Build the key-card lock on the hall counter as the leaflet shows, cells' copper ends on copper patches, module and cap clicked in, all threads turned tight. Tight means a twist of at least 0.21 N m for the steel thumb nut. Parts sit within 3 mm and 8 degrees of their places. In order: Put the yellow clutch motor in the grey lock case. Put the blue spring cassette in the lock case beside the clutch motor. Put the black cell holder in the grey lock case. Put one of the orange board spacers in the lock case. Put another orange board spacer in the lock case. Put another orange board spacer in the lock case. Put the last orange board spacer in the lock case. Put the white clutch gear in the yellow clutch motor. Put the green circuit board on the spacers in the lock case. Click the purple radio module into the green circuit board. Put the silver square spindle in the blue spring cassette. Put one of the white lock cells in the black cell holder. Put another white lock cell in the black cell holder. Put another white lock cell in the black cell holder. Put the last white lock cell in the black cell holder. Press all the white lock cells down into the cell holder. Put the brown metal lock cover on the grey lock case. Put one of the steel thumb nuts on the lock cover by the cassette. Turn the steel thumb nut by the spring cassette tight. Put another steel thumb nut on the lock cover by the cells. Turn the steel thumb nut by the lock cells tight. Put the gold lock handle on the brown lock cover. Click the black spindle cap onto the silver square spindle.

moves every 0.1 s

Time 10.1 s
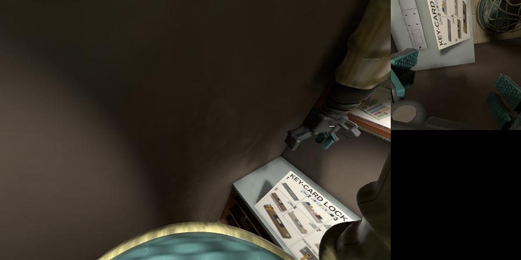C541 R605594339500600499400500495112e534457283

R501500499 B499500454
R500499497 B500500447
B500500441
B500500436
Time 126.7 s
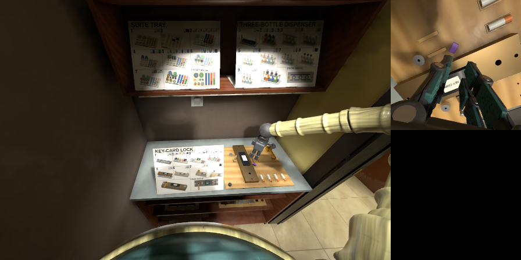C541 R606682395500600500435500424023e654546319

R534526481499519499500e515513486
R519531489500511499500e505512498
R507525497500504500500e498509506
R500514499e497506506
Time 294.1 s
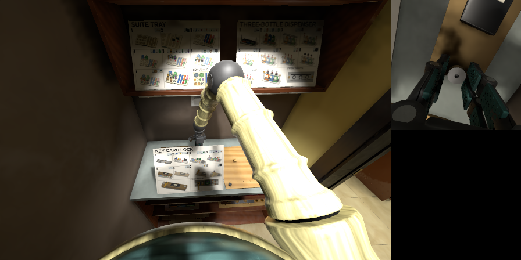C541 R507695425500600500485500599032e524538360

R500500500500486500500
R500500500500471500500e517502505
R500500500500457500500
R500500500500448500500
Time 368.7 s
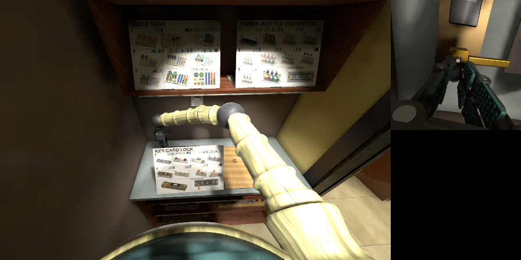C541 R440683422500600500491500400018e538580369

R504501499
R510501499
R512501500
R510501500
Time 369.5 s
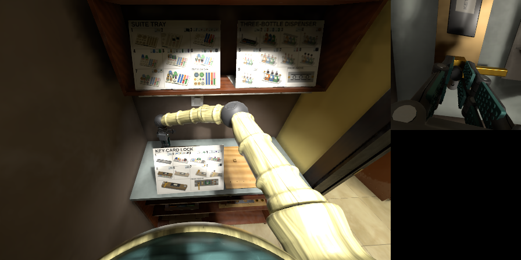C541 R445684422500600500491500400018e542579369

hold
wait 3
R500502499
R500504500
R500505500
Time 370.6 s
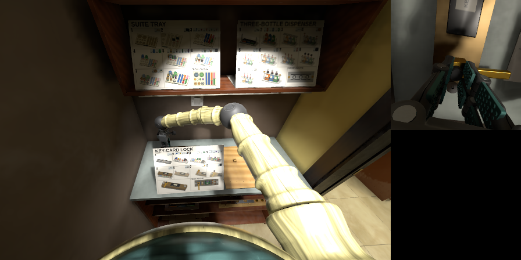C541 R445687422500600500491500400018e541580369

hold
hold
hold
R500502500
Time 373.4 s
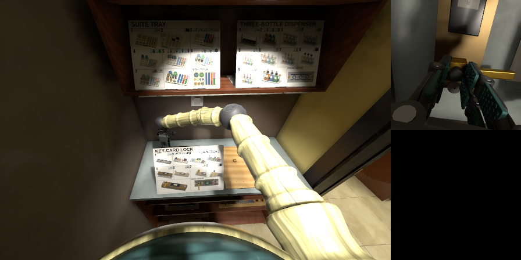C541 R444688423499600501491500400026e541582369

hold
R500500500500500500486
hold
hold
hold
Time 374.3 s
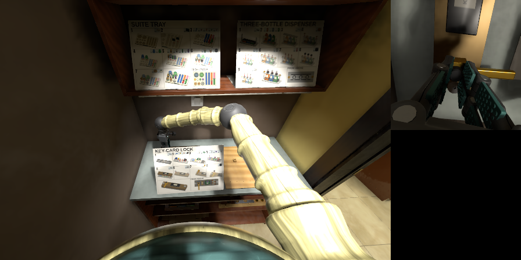C541 R444688422499600501487501401018e541581369

hold
hold
R500500499500501500510
R500500499500501500509
hold
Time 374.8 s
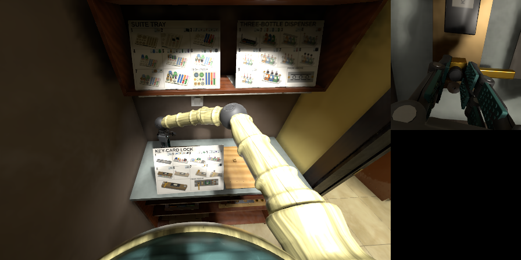C541 R444688422499600501486501401028e541581369

hold
hold
hold
R503488500e506495501
R509479501499500500522e512490502
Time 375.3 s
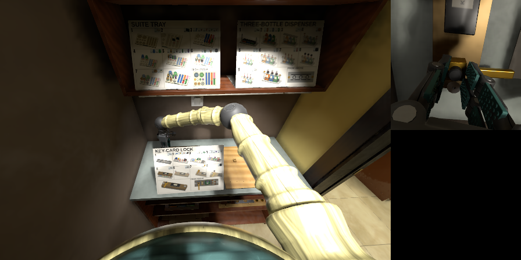C541 R445687422499600501486501401028e542580369

R527483502e526488503
R545495503
R554500505e545490501
R555502504499500500511e546494499
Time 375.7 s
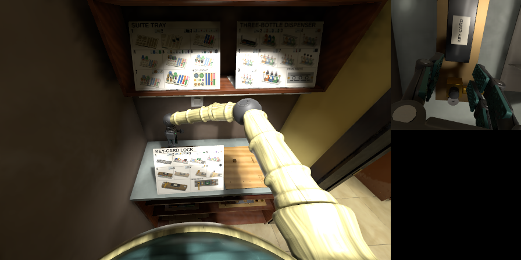C541 R461683423499600500486500401050e557575370

R554500503499501499500e546495497
R554500503500502499500e546495495
R554502503500502500500e543494494
R555502503500502500500e544495492
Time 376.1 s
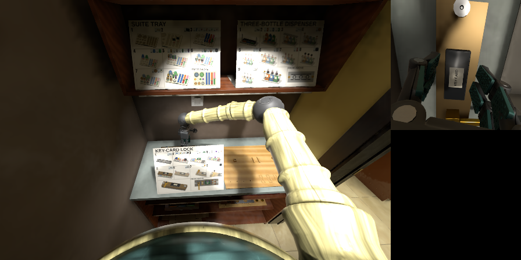C541 R485683425499600500484500401061e577572368

R554500504499502500500e542497491
R553501503499502500500e540498490
R553501503500502499500e538497489
R553502503500502499500e536497488
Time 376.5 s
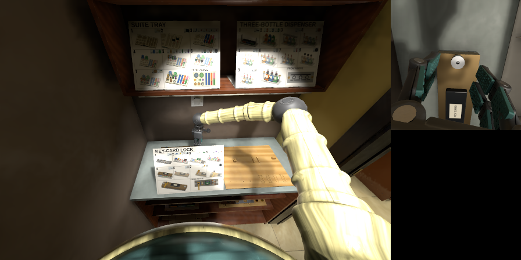C541 R508684427499600500481500402061e595571364

R554502503500502500500e537496486
R554501503500502500500e537498485
R555500500499502500500e538499483
R554500497499502500500e538498481
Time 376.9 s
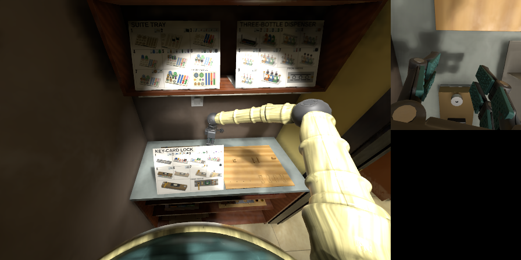C541 R532684428499600500478500402061e612570357

R552500492500503499500e537498480
R551498487500503499500
R549496480500503500500
R546495473500503500500e540491471
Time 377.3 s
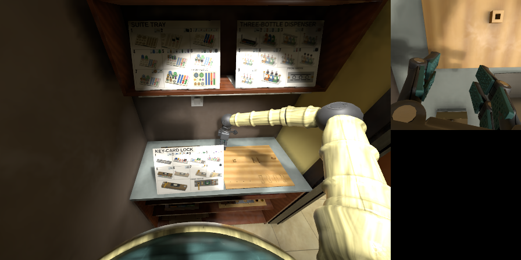C541 R555684422499600500474500404061e629568347

R542494467500504500500e541494468
R538493463499504500500e540495466
R534492460499504499500e537493465
R530493460500503499500e534495465
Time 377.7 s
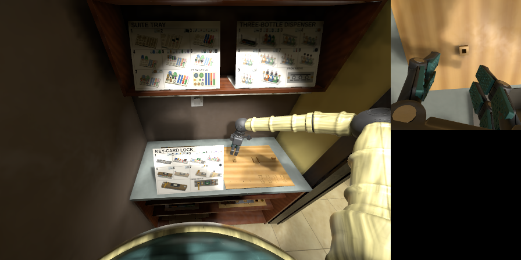C541 R572681407499600500468500405061e647565332

R523494467499503500500
R516495476499502500500
R507497488
hold
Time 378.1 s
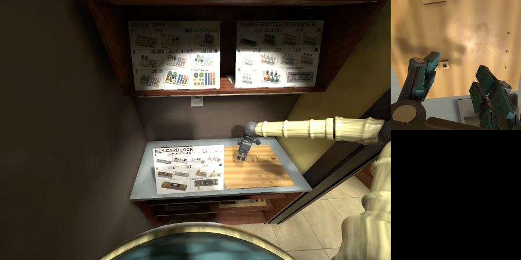C541 R580679396499600501465500406061e656563322

hold
R499500500
hold
hold
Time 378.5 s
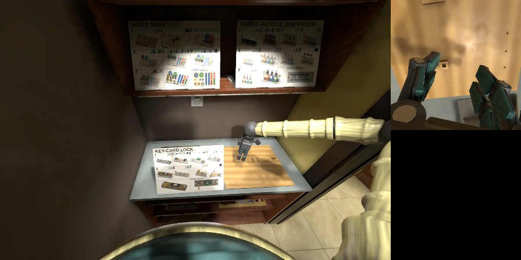C541 R580679396499600500465500406061e655563322

hold
hold
hold
hold
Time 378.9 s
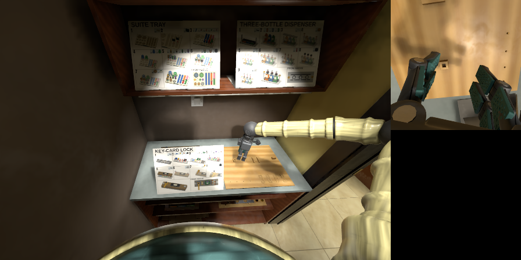C541 R580679396499600500465500406061e655563322

hold
hold
hold
hold
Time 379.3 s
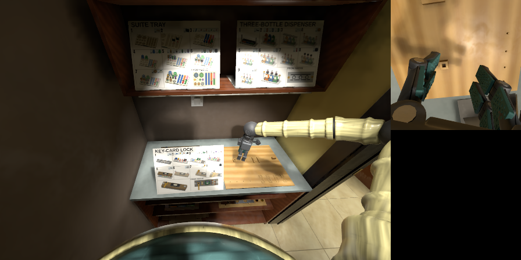C541 R580679396499600500465500406061e655563322

done
